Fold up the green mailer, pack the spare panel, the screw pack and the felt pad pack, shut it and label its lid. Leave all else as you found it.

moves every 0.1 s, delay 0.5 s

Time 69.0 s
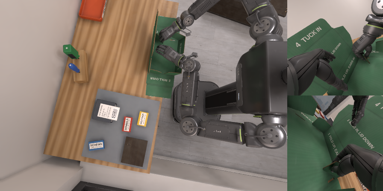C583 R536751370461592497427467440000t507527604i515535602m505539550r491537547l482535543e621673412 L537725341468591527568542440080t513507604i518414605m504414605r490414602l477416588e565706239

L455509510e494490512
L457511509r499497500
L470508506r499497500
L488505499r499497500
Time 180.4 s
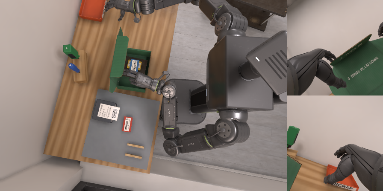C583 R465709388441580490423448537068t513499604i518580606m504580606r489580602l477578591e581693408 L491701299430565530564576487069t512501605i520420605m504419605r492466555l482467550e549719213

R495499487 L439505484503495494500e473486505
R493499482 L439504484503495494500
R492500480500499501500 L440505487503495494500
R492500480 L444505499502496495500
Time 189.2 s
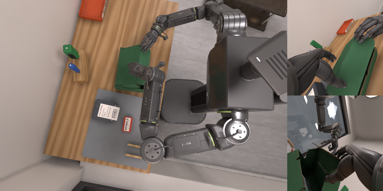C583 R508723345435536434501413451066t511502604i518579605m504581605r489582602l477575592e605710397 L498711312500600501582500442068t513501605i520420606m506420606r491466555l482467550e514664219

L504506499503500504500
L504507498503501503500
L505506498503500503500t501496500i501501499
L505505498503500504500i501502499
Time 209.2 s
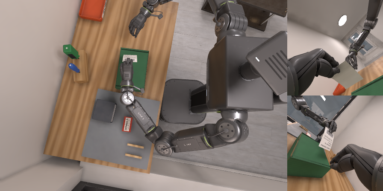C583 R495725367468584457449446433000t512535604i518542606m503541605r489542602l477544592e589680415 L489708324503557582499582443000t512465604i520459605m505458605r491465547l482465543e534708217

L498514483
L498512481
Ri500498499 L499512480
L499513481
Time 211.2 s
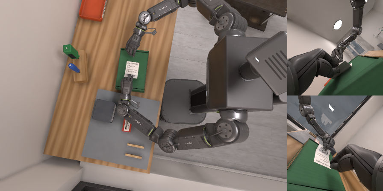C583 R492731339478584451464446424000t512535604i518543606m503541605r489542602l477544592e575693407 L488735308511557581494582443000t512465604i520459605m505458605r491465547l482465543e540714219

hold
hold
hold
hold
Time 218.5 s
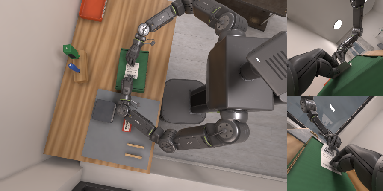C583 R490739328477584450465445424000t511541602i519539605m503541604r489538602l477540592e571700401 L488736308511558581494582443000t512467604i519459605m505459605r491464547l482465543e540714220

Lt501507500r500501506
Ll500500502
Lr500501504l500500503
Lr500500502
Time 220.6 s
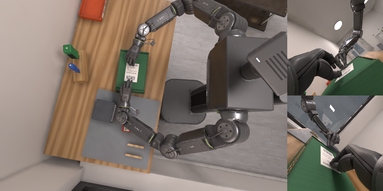C583 R491739328477584450465445424000t511540603i518539604m503543606r489538602l477540592e571700401 L487733298510558581494582443014t513474605i520447605m505448605r492466556l482468550e540712213

L502499508494500501500t500494500i500504500m500505500e497498502
L502498516488500502500
L503497522484500503500i500504500
L503497523483500502500t500494500i500504500m500505500
L503498524483499502500t500495500i500504500m500505500
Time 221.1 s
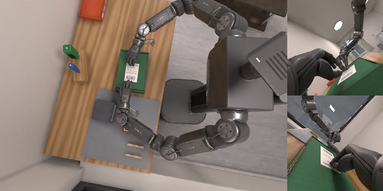C583 R491739328477584450465445424000t511540603i518539604m503543606r489538602l477540592e571700401 L487730297511558581494582443013t513473605i520447605m505448605r492466556l482468550e540712211

L503500526484499502500i500504500m500505500
L504509529487500502500i500505500
L505517530492500502500t500493498i500502499m500502499
L504518522496500501500t502481491i498508496m500508495r500500498l501499498
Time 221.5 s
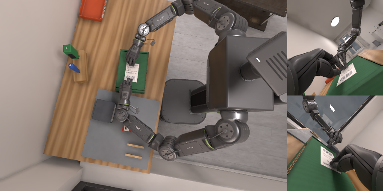C583 R491739328477584450465445424000t511540603i518539604m503543606r489538602l477540592e571700401 L488730301510567574492574434004t513468605i520451605m505452605r492466556l482468550e538710211

L503514511t502479491i498508496m499509495
L501511503t501487495i499506498m499506497r500500497
L501509500t500498500i500502500m500501500l501500498
L500506499r500500498l500500498
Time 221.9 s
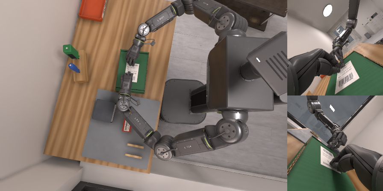C583 R491739328477584450465445424000t511540603i518539604m503543606r489538602l477540592e571700401 L488732310508580559491560420000t513465605i520455606m505457606r492466556l482468550e532704214

L500502498t500499499m501500500r500500498l500500498
L500502493t500489494i497508497m499506497
L499501487t502478486i496514493m498512492r500499498l500499499
L498501482t504470481i495518491m498516490l500499498
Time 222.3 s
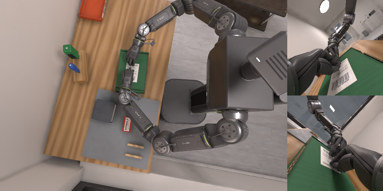C583 R491739328477584450465445424000t511540603i518539605m503543606r489538602l477540592e571700401 L489737316507582556491557418000t513459603i520455605m504460604r492466554l482467549e531706219

L498501480t503475487i496514493m499513492r500499498
L498501480t501482491i496510495m498510494
L498501480t501488495i497507497m499508496
R500501497 L499501486t500494497i498505498m499505498r500500501l500500501
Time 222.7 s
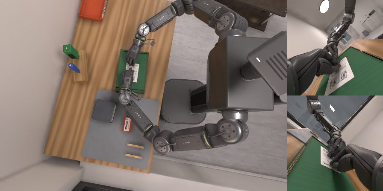C583 R491739328477584450465445424000t511540603i518539605m503543606r489538602l477540592e571700401 L489739315507582557491557418000t514459603i521454606m505458605r492466551l482467546e532706219

R500499493 Lt499498499i499504499m499503499l500501502
R499499487 Lr500500502
R499499483 Lt499501500i499504499m499502499
R498499481m500496498l500502500 Li499503499
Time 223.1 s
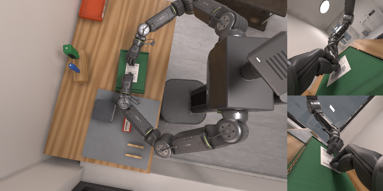C583 R491739328477584450465445424000t511540603i518539605m503543606r489538602l477540592e571700401 L488739309507582557491557418000t514455602i520456605m506458605r492465549l482466545e533706215

R498499481t502499500i499500500m500499499r500504500l500504500 Lm499501500
R499500482t502500500 Lt499501500
R499500483m501499499 Li499502499
R499500488t503507498i499495498m501497498
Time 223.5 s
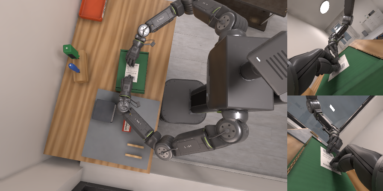C583 R490739326477584451465446424000t511540603i518539605m503542606r489538602l477540592e570700400 L488739306507582557490557418000t514457603i521454606m505458605r492465551l482466546e534706213

Rt503508497i499493497m501496498
Rt503509497 Lt499501500i500502500
Rt503507497i499495498
Rt503506498m500496498
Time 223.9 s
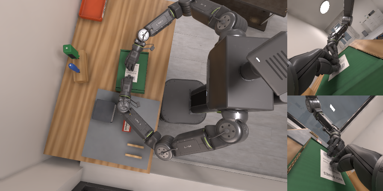C583 R490739319478584451465446424000t511539603i518541605m503542606r490541602l477543592e567701398 L488739305507582557490557418000t513458603i521454606m504457605r492465551l482467546e534705213

hold
Rt504509496i499495498m500495497
Rt504510495i499494497
Rt504511495
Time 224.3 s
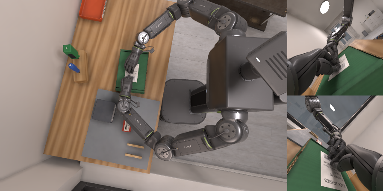C583 R489739316478584451464446424000t510540603i518539604m504543606r489542602l477544592e565701397 L488739305507582557490557418000t513458603i521454606m504457605r492465551l482467546e534705213

Rt505514494i499492497m501494497
Rt505517492i499491496m501493497 Lt499501499
Rt505515493i500492496m501494496 Lm499500500
R501498500t503506497i501497499m501496498 L501500499
R502485504t501498500i499504501m500503500r499506501l498505502 L501488497t499508502i500496501m500495502
R503469509t500479503i500518504m499518502r499520502l498516503 L501472493t499524504i501483502m500481503r500500502l501500501
R507465523t500465502i500534502m499532501r499529501l498526501 L502464482t499537502i501472501m499473502r500500503l500500501
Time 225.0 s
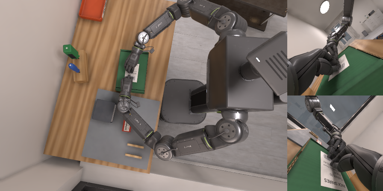C583 R489739316478584451465446424000t509540602i516539604m503543606r489542602l477544592e565701397 L488739305507582557490557418000t513458603i521454606m504457605r492465551l482467546e534705213

R511471536t501463502i502534502m499525500r500523500l500524498 L503467469t500533500m500474500l500500501
R514479546i500522499m501514498r501512499 L504474459i499483497m501481498l500500501
R514483550i499511497m501507498r501508498l501510497 L503479455t500509499i498493498r500500501l500500501
R513486551500499499500i498505498r501506499l502505499 L502481454m501496499l500500501
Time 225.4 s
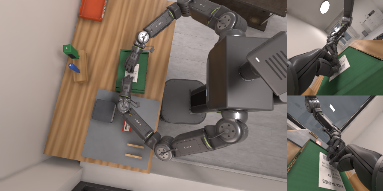C583 R489736317478584451464446424000t511541602i519540605m503544606r489545603l476546593e565700398 L488737305507582556491557418000t513461603i521453607m504456606r492465551l482467546e534705212

R513486552t501499500m501504500 L502482454r500501501l500500501
R513486552i498501500m501501500l501501500 L503482454t500499500
R514486552i499500500l500501500 L503482455m501501499l501500501
R514486552 L502486467
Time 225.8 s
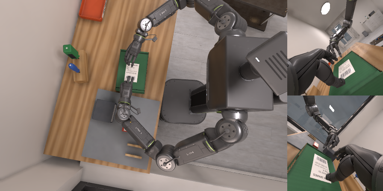C583 R493726330477584451464446424055t511505604i520572607m502571606r489571603l475572592e571692406 L488726294507582556491557418058t512497604i522426607m504426606r492466554l482467548e535700202

R513486551 L502492482
R510489538500500500500
hold
hold
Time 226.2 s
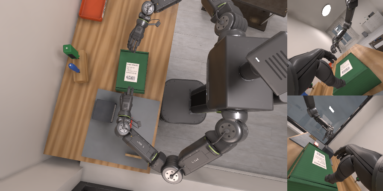C583 R497721349478584451465446424061t512502604i518576605m503576605r490576602l477577591e580684412 L489719278507582556491557418061t512498604i520424606m504424606r492466555l482467549e540695191

R501499501
hold
hold
L501500500
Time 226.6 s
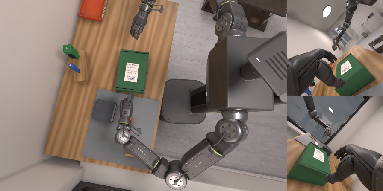C583 R500717364478584451465446424060t512502604i518576605m504576605r490576602l477577591e587676416 L490716271507582557491557418060t512497604i520424606m505425605r492466555l482467549e542692186

R501500500
hold
hold
hold
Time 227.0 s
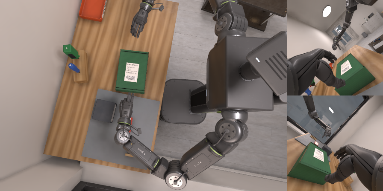C583 R501717366478584451465446424060t512502604i518576605m504576605r490576602l477577591e587675416 L489716271507582557491557418060t512497604i520424606m505425605r492466555l482467549e542692186

hold
hold
hold
hold
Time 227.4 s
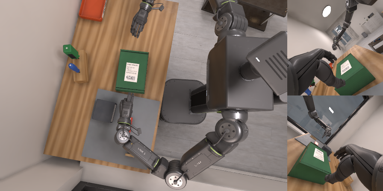C583 R501717366478584451465446424060t512502604i518576605m504576605r490576602l477577591e587675416 L489717271507582556491557418060t512497604i520424606m505425605r492466555l482467549e542692186

hold
hold
hold
hold
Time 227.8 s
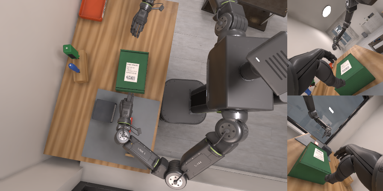C583 R501717366478584451465446424060t512502604i518576605m504576605r490576602l477577591e587675416 L489717271507582556491557418060t512497604i520424606m505425605r492466555l482467549e542692186

done
